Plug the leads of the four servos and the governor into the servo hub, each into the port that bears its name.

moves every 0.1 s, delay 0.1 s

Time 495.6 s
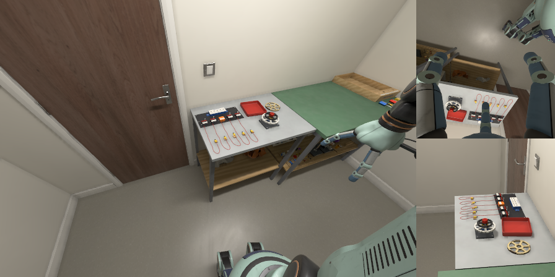C548 R621598318500600500400500493142t500418647i571541647m429541647e563510258

hold
B503499501
B510496505
B519491510
B529487514
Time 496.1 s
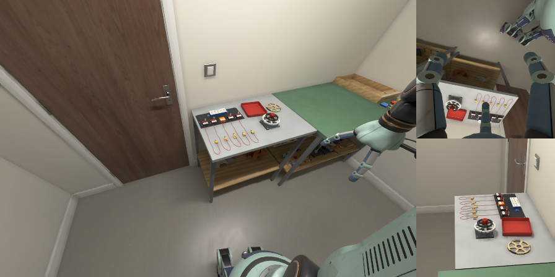C547 R622598318500600500400500493142t500418647i571541647m429541647e563510258

B538484518
B546481522
B552478525
B557476527
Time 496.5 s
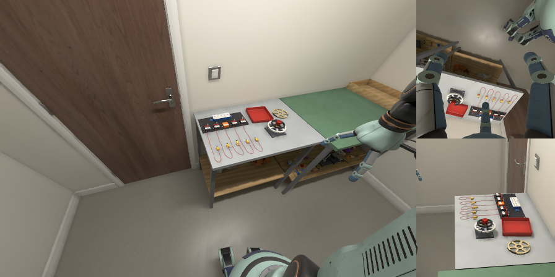C548 R621598318500600500400500493142t500418647i571541647m429541647e563510255

B560475528
B561475529
B561475530
B560476529
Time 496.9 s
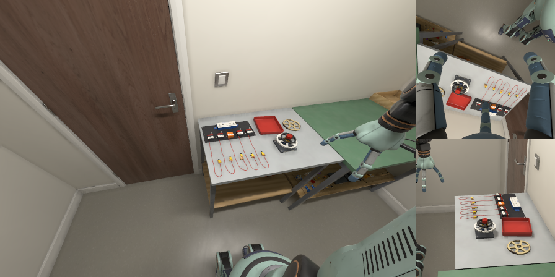C548 R621598318500600500400500493142t500418647i571541647m429541647e562510254

B556477527
B550479524
B545481522
B537485518
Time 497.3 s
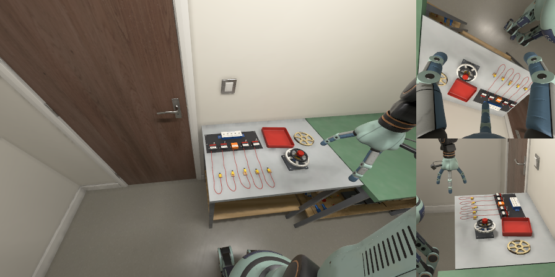C548 R621599318500600500400500493142t500418647i571541647m429541647e562510255

B529488514
B519492509
B509496505
hold
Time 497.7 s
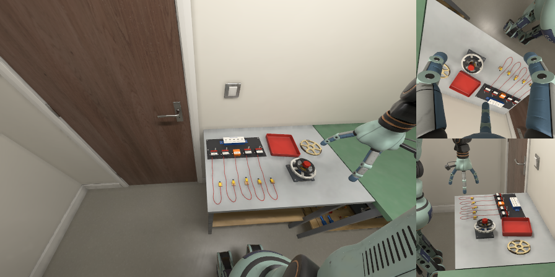C548 R621599318500600500400500493142t500418647i571541647m429541647e563510256

hold
hold
hold
R500500502500501500500t500501500i499500500m501500500
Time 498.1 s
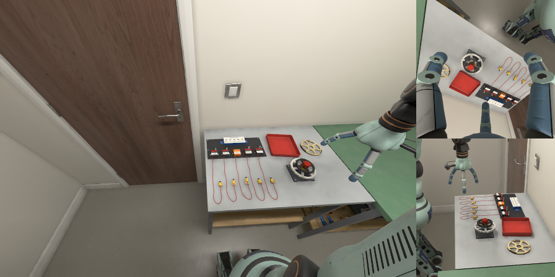C548 R621598318500600500400500493142t500418647i571541647m429541647e563510258

R496496507501504499500t500512500i490494500m510494500
R492492514502508498500
R486487523504513498500t500510499i491495499m509495499
R481483530506517498500t500507499i491495499m509495499
